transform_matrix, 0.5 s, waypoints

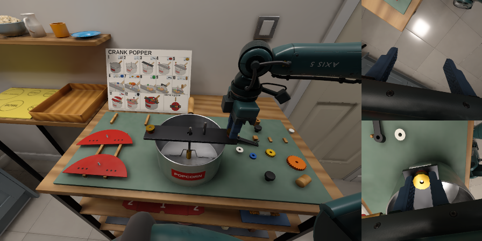R 387 -240 999, 0 0 -100, -97 26 0, 25. L 364 360 1032, 0 -1 -100, -100 -8 0, 78. Base. Head -13 41. Camera 112 -19 1312, 74 -17 -65, -23 -97 0
right matrix: -0.261 -0.965 -0.001 0.387 -0.965 0.261 0.003 -0.240 -0.003 0.001 -1.000 0.999; gripper: 0.025
left matrix: 0.083 -0.997 0.003 0.364 -0.997 -0.083 -0.007 0.360 0.008 -0.002 -1.000 1.032; gripper: 0.078
base: 0.000 0.000 0.000
head: -0.229 0.708

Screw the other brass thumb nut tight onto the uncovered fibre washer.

right matrix: -0.222 -0.975 -0.010 0.387 -0.975 0.222 -0.003 -0.241 0.005 0.009 -1.000 0.999; gripper: 0.036
left matrix: 0.083 -0.997 0.003 0.364 -0.997 -0.083 -0.007 0.360 0.007 -0.002 -1.000 1.032
head: -0.227 0.708
